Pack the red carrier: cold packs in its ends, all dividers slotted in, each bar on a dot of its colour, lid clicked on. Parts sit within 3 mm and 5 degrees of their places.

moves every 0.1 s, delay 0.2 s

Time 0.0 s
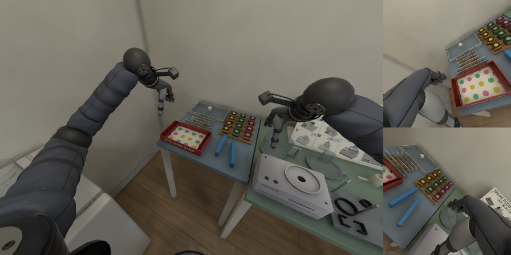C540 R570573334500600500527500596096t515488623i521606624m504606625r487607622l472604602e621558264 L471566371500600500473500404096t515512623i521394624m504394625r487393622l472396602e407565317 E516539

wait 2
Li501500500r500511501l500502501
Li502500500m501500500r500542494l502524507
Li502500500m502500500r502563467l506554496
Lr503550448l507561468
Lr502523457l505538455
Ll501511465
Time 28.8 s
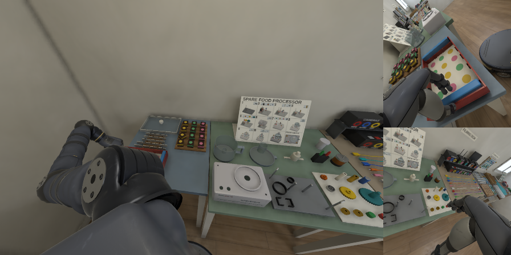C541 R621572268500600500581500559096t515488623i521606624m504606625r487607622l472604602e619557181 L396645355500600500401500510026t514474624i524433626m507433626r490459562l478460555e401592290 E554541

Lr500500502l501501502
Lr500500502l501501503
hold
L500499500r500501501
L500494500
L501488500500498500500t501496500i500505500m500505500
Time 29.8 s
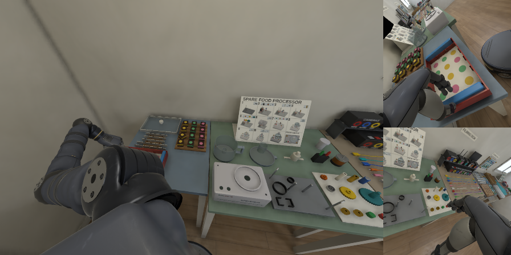C541 R621572268500600500581500559096t515488623i521606624m504606625r487607622l472604602e619557181 L396641356500600500400500502018t515470624i524437626m507437626r490460566l479461560e400592288 E554541

L519494513500481499500t500499500i500501500m500501500r501500500l500499500
L523494516501482499500i500499501m500499501r500500501
L524495518500482500500r500500501
L525495518500483500500m500499500
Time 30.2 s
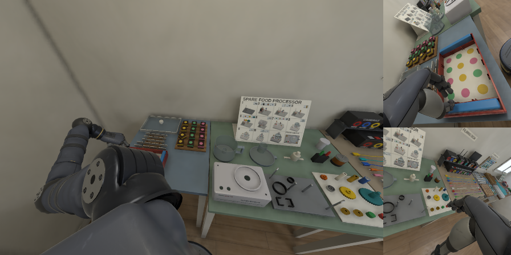C541 R621572268500600500581500559096t515488623i521606624m504606625r487607622l472604602e619557182 L403638361500600500404500473011t515466624i523440625m506440625r490460565l478461559e403597284 E554541

L523496516500483500500
L521496515500482500500
L521497515501481500500
L521498515501481500500
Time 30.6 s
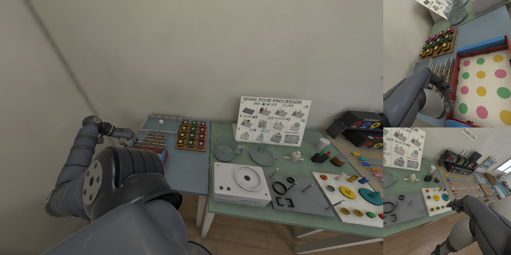C541 R621572268500600500581500559096t515488623i521606624m504606625r487607622l472604602e619557181 L414636369500600499414500448014t515468624i524439626m506439625r490460566l478460560e406601284 E554541

L519500514500481500500
L518501513500482500500
L516504511500482500500
L514506510500481500500
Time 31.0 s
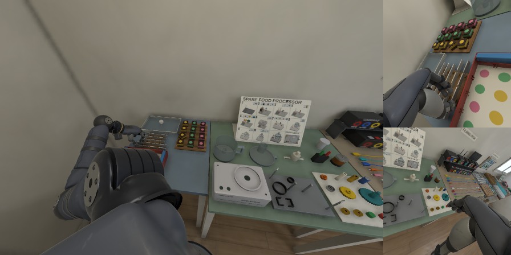C541 R621572268500600500581500559096t515488623i521606624m504606625r487607622l472604602e619557181 L422635375500600500433500426014t515468624i524439626m506439625r490460566l478460560e410606284 E554541

L512509508500481500500
L510511507501481500500
L507513505501481500500
L505515503500482500500
